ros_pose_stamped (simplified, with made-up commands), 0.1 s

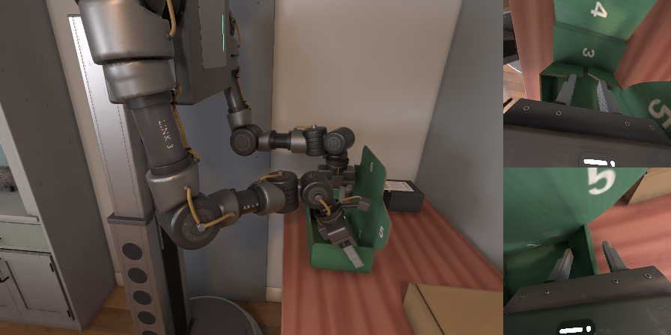R 493 -95 54, 55 -1 -83, -2 -100 0, 56. L 467 127 77, 2 1 -100, 100 0 2, 40. Base. Camera 304 -663 513, -12 92 -38, 99 13 0
right_pose: {position: {x: 0.4929, y: -0.0951, z: 0.0536}, orientation: {x: 0.958, y: -0.009, z: 0.287, w: 0.001}}
right_gripper: {position: 0.0560}
left_pose: {position: {x: 0.4668, y: 0.1270, z: 0.0772}, orientation: {x: 0.708, y: 0.706, z: 0.013, w: 0.004}}
left_gripper: {position: 0.0400}
base: {forward: 0.0000, left: 0.0000, turn_left: 0.000}

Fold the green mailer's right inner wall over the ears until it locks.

right_pose: {position: {x: 0.4959, y: -0.0953, z: 0.0510}, orientation: {x: 0.959, y: -0.008, z: 0.285, w: 0.002}}
left_pose: {position: {x: 0.4668, y: 0.1267, z: 0.0608}, orientation: {x: 0.711, y: 0.703, z: 0.001, w: -0.001}}
left_gripper: {position: 0.0417}
